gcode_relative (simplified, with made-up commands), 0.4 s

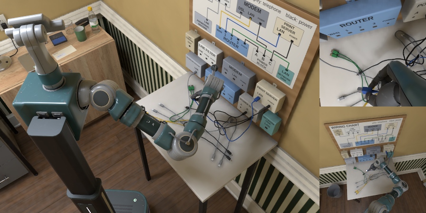R 339 -496 163, 30 75 -58, 12 -64 -76, 1, tips 15 35 123, 16 58 125, 7 45 63, -10 43 56, -22 42 51. Base. Camera -626 -485 1248, 64 11 -76, 8 -99 -8

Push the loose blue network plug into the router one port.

G91 G1 X18.1 Y-4.6 Z1.0 A7.1 B2.3 C-14.5 S0.0
